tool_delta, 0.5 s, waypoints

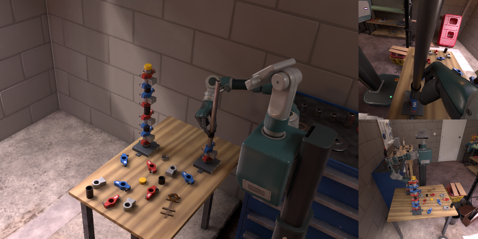R 212 1045 1441, 33 86 -38, -74 -1 -67, 14, tips 15 26 124, 15 65 125, 7 45 63, -10 43 56, -22 42 50. Base. Camera 1248, 4 57 82, 100 -6 0

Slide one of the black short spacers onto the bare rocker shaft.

R471501549502500495486t501521494i503481494m500500500r499500501l500500500 B500500500
